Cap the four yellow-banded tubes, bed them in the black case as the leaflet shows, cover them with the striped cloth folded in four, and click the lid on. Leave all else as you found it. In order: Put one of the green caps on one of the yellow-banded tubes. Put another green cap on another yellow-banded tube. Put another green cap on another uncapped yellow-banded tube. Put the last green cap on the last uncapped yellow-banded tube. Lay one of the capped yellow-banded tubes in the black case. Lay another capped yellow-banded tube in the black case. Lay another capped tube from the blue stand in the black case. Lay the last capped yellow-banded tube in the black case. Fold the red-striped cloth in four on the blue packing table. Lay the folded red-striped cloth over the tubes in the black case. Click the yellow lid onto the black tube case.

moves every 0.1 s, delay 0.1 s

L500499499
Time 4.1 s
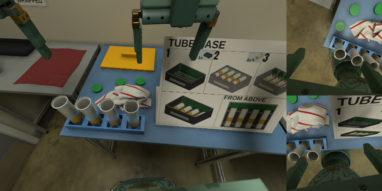C554 R512542307500600500600500508110e583496296 L430541305500600499600500508110e378498257

R500498499 L500498499
R500494498e500495498 L500495499e501495498
R500489498e500490496 L501490499e502489497
R500485498e500485495 L501485498e502484496
R500482498501500500500e500481493 L500481498501500500500e502480495
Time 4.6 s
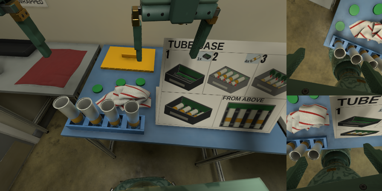C554 R512542307500600500600500508110e583496296 L431540306500600499600500508110e379498257

R500478499e500478492 L500477499e503477495
R500475499e499476491 L500474499e504475495
R501474500e499475491 L500474499e505475495
R500476500e499477492 L500477499e504477496
R500479499e499479493 L500479499e503478497
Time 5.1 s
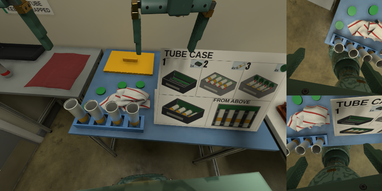C554 R512541312500600501600500508110e582495297 L430539311500600500600500507110e380497260

R500478499e499478493 L500478500e504477496
R500480499e499480494 L501480499e503479497
R500480499e499479494 L501480499e503479497
R500480500e499479495 L500480500e503479497
R500478500e499478494 L500478500e503478497
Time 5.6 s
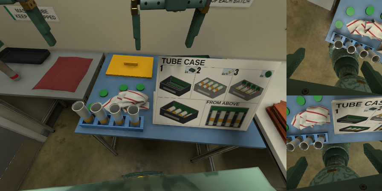C554 R511541317500600501600500508110e580495298 L430539315500600500600500508110e381497263

R500479499e499478495 L500478499e503478497
R500478499e499478494 L500478499e503477497
R500478500e499479495 L500479500e503478498
R500480500e499479495 L500480500e503479498
R500481500e499479495 L500480500e503479498
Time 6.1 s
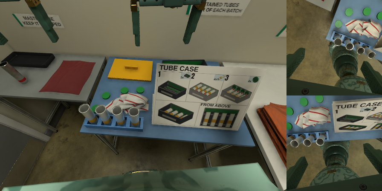C554 R511541321500600501600500508110e579495300 L429539319500600500600500508110e383496265

R500480500e499480496 L500480500e502480498
R500478500e499479496 L500479499e503479498
R500479499e499479496 L500479499e503479498
R500479499e499479496 L501479500e503479499
R500479500e499479496 L501479500e503479499
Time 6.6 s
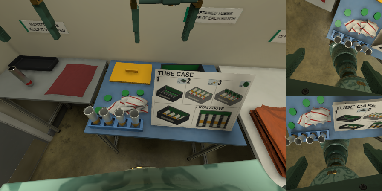C554 R511541324500600501600500508110e578495300 L429540322500600500600500508110e384496267

R500481500e499480497 L500480500e502479499
R500480500e499479497 L500480500e502479499
R500479500e499478497 L500479500500500500500e502478499
R500478500e499477497 L500478500e502477499
R500478500e499477497 L500478500e502477499
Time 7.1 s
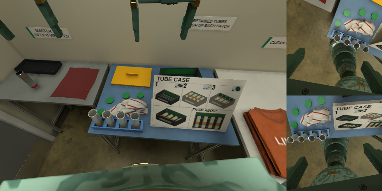C554 R510542327500600501600500508110e577495301 L429540325500600500600500508110e385496269

R500477500e499477497 L500478500e502477499
R500479500499500500500e500479498 L500480499e501479499
R500483500e500481499 L500483499e500480500
R500488500e501485499 L500488500e500485500
R501493500e501491499 L500492500
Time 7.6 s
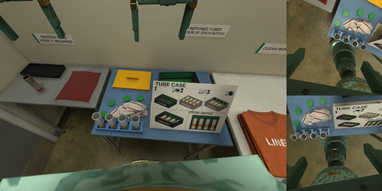C554 R510543329500600500600500508110e577494302 L429542327500600500600500508110e385495270

L500497500499500500500
hold
L500499500500500500500
hold
hold
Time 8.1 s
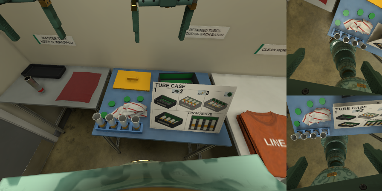C554 R510544329500600500600500508110e577495302 L429542328500600499600500507110e385496271

hold
R498500498500500501500
R494502497498501504500
R489504494496502507500
R484505491494502510500e504510505
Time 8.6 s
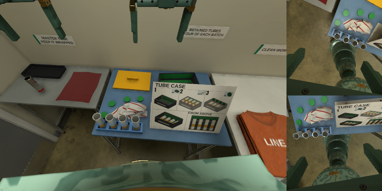C554 R508544329496600498600504507110e577495303 L429542328500600499600500507110e385496271

R478505487491503513500e505513506
R473504484489506517500e507519508
R469501480485508520500e509525509
R466496478481510523500e511528509
R464489477477513526500e512532509
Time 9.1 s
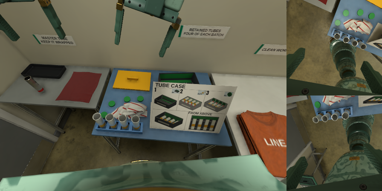C554 R495546321467593481595532494110e580504307 L429542328500600499600500508110e386495271

R464479478472517527500e513537509
R467469482466519528500e514540507
R472459489461521528500
R480451498455523528500
R491444511449524528500
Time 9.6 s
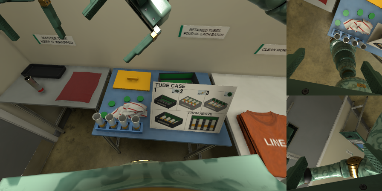C554 R478532312421546459561552440110e586522310 L429542328500600499600500507110e386496271

R504442527443524527500
R518446543439522527500
R531455557435520526500
R545470570431519526500
R557489577429517527500
